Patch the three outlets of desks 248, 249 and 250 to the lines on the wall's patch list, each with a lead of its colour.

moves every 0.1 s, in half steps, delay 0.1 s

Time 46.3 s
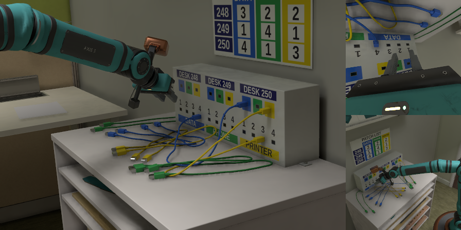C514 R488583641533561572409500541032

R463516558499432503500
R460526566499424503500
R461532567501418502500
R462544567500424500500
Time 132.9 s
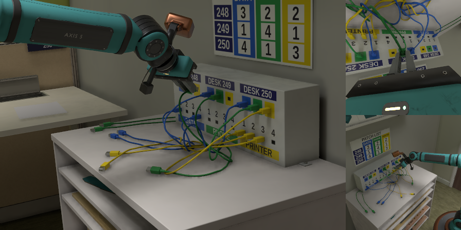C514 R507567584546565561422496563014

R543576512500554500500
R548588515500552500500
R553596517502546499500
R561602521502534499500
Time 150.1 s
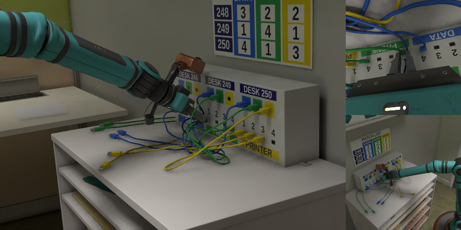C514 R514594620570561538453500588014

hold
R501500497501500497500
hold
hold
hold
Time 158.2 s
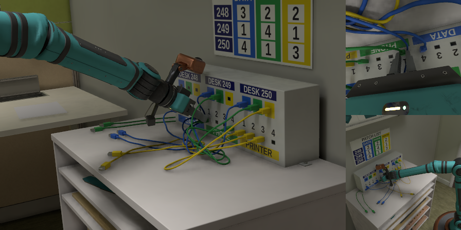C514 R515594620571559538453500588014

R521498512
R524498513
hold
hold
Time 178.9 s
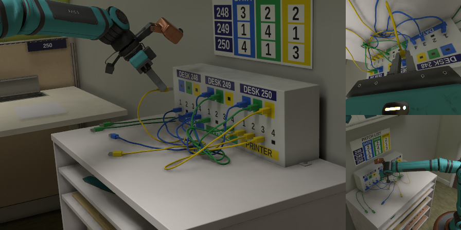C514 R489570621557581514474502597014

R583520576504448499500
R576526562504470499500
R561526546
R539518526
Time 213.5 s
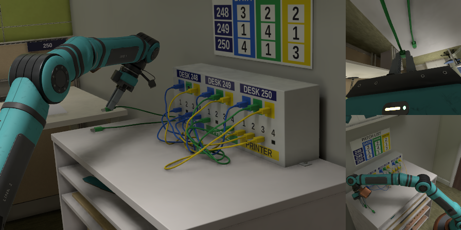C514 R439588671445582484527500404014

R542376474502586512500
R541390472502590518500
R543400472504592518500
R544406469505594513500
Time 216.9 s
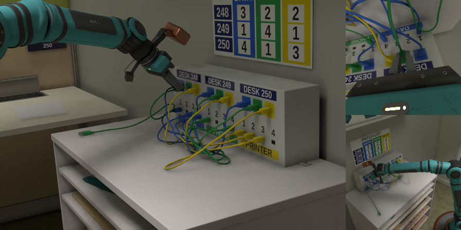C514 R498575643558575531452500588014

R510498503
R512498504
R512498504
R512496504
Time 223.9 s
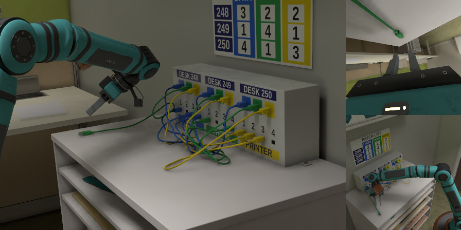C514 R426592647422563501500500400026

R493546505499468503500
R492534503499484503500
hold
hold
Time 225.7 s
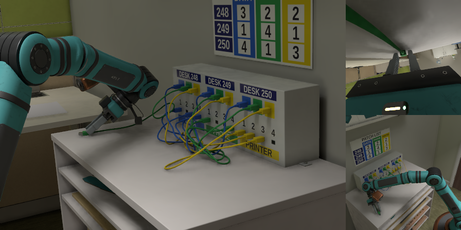C514 R423607648422561485519500402026

hold
hold
hold
hold
hold
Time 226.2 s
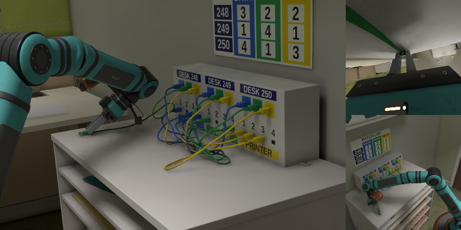C514 R422607648422561484520500402014

R492476490
R486452479500504500500
R486418462502516499500
R494394447502534499500
R508390440502556499500
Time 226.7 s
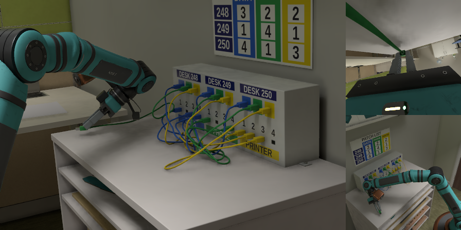C514 R421596643421561491511500401014

R520398438501572502500
R528414441501584502500
R534426441501590502500
R540434441502592499500
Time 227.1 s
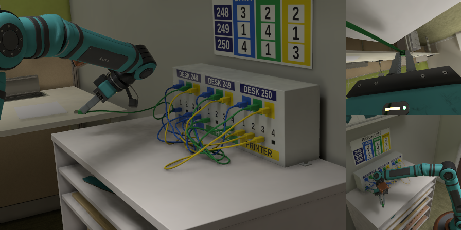C514 R424584636423560519475500403014

R548438438502592499500
R553442436502592499500
R557446435500592500500
R564450435500592500500
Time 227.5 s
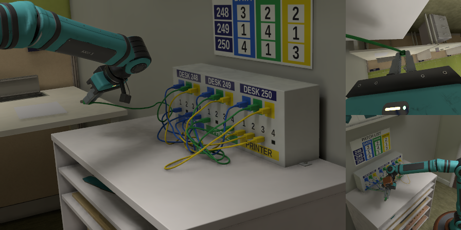C514 R432575625443560556430499429014

R567456433499592498500
R574460433501592497500
R577464432501592497500
R583468434501592497500
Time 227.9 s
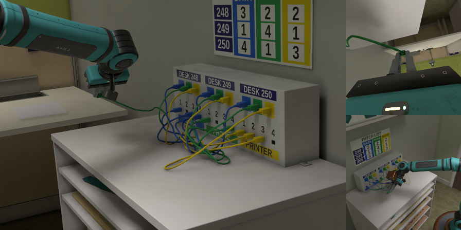C514 R442570617470560574407499463014

R585472435501594497500
R589480440499594498500
R590484444499592498500
R585490452501584497500
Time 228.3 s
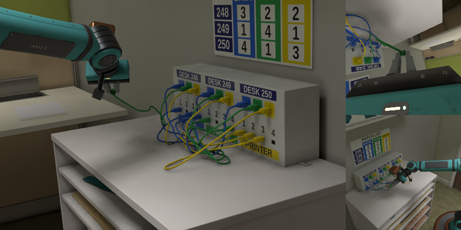C514 R455567608507561579400499510014

R579492461501576497500
R574496469501568497500
R571500474501564497500
R569502479501560497500
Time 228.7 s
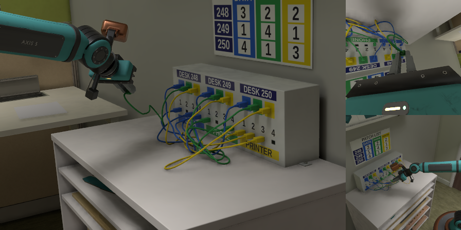C514 R468567602539561569413499549014

R568506482499558496500
R576512487499560496500
R588520490499562496500
R602532495499562498500
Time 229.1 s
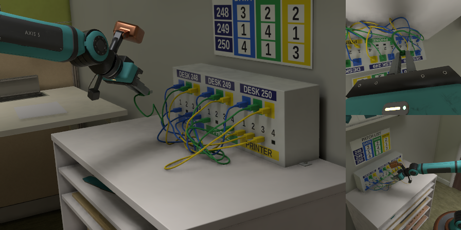C514 R479569599558561554432499573014

R621548505501556497500
R635566515499546498500
R642582528499532496500
R636592536
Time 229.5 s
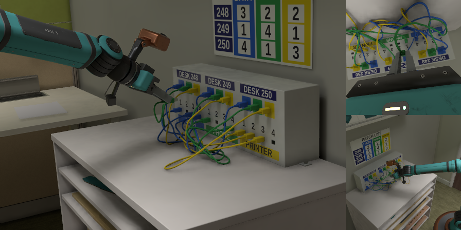C514 R495577601568561541449499586014

R621592539
R598584537499504498500
R573568531
R551550522
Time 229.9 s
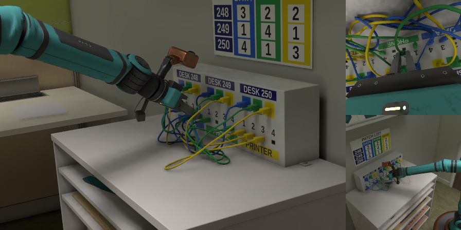C514 R512591607570560538453500588014

R529528515
hold
hold
hold
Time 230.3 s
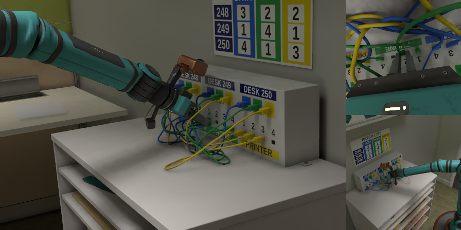C514 R516594609570560538453500588014

hold
R501498497
R504498501
R508500504
R510500505
R511498507
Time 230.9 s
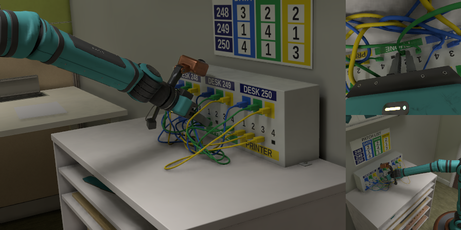C514 R516595609570560538453500588014

R513496506
R513496506
hold
hold
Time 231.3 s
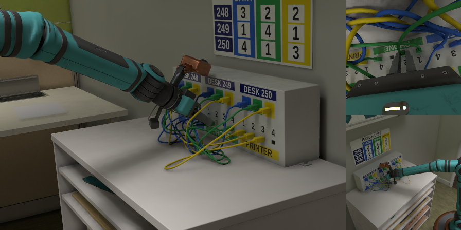C514 R518595610570560538453500588014

R504498501501500497500
hold
hold
R503498501
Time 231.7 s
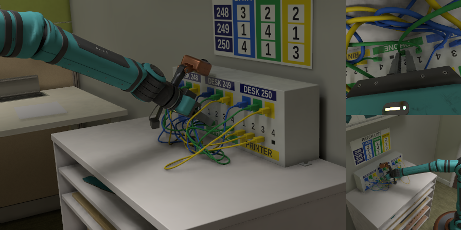C514 R518595610571560538453500588014

hold
R504498501
R508498504
R513498506
R517498507501500497500
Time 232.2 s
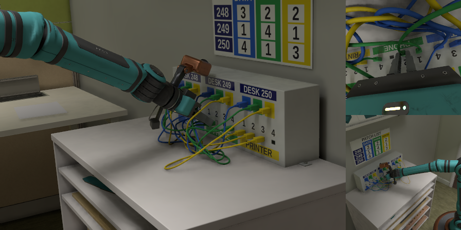C514 R518595610571560538453500588014

R520500508
R518500508503500497500
hold
R518500508
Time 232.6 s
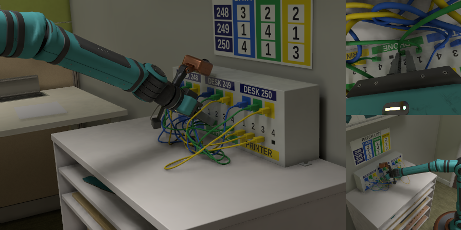C514 R519595611571560538453500588014

hold
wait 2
R504498499
R497498497500498500500
R496498495
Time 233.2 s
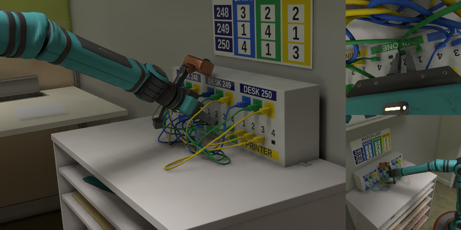C514 R520595611571559538453500588014

hold
hold
hold
hold
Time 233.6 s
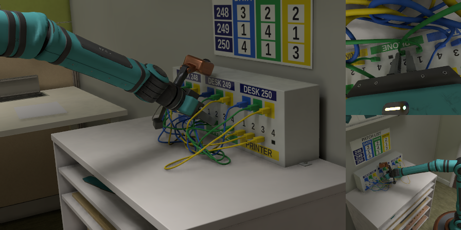C514 R520595611571559539452500588014

R499496498
R499496498500500500500
hold
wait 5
R499498498500500500512
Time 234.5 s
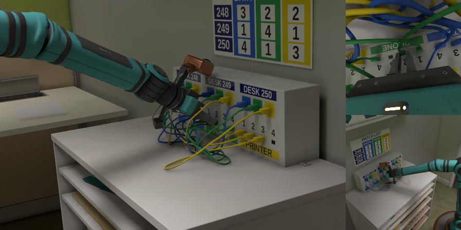C514 R520595611570560539452500588014

hold
hold
hold
R494494496
R480476486
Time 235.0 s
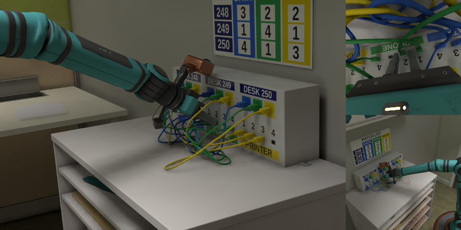C514 R520595611570560539452500588026

R461452476499502498500
R440414464
R426378459
R420352456
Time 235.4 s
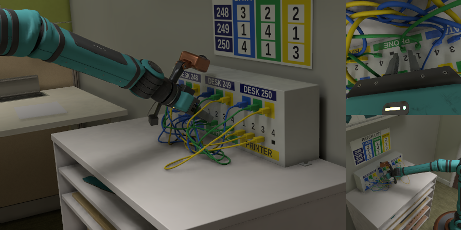C514 R515588608571559538453501588026

R420340456
R426348459
R431366461
R441400466
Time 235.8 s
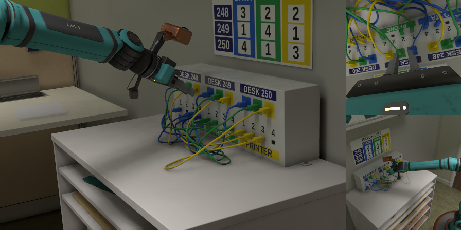C514 R503565602571559538453501588026

R451432471
R467462480
R481480490
hold
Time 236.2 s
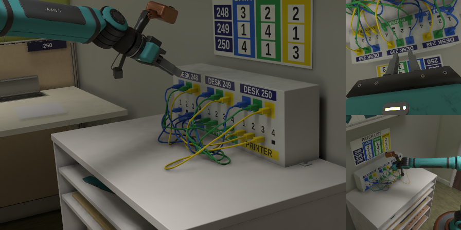C514 R496555598571559538453501588026

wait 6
R497498497
hold
hold
hold
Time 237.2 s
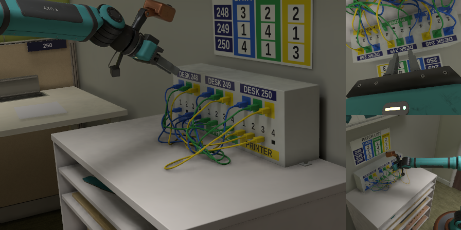C514 R495555598571559538453501588026

hold
hold
hold
hold
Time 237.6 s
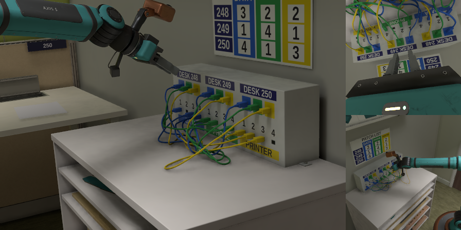C514 R495555598571559538453501588026

hold
hold
hold
hold
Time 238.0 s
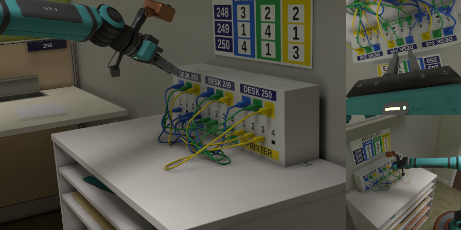C514 R495555598571559538453501588026

done
